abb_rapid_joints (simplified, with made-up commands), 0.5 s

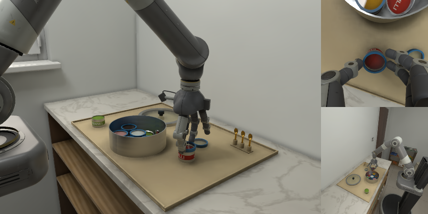R joints -3 31 -18 107 0 52 -58, 576 -106 930, 1 1 -100, 93 37 1, 54, tips 0 -39 176, 30 33 177, 0 38 178, -30 109 169. Torso joints 761. Base. Camera 25 -630 1300, 61 73 -32, 77 -64 1
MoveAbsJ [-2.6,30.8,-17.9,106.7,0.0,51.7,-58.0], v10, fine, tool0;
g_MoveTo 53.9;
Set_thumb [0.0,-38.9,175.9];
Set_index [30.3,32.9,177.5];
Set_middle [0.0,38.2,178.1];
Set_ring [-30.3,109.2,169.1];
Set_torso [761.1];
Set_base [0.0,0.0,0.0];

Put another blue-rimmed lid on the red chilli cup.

MoveAbsJ [-2.6,31.7,-17.6,106.9,0.4,50.2,-57.8], v20, fine, tool0;
g_MoveTo 39.0;
Set_thumb [0.0,-37.9,176.4];
Set_index [30.3,33.4,177.5];
Set_middle [0.0,36.2,178.1];
Set_ring [-30.3,108.8,169.3];
